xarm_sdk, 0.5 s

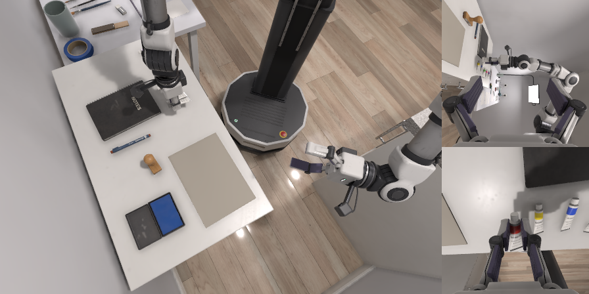R 520 -335 64, 0 0 -100, -72 -69 0, 17. L 647 39 231, 0 -100 0, 0 0 100, 96. Camera 875 -103 753, -35 -6 -94, -29 96 5
right.set_servo_cartesian([519.7, -334.7, 63.8, 180.0, 0.4, -46.3])
right.set_gripper_position(152)
left.set_servo_cartesian([646.8, 38.8, 230.6, 90.2, 0.0, 0.1])
left.set_gripper_position(850)

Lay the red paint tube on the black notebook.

right.set_servo_cartesian([560.9, -462.8, 84.7, 179.8, 0.5, -46.4])
right.set_gripper_position(128)
left.set_servo_cartesian([647.2, 36.7, 230.4, 90.4, 0.0, 0.1])
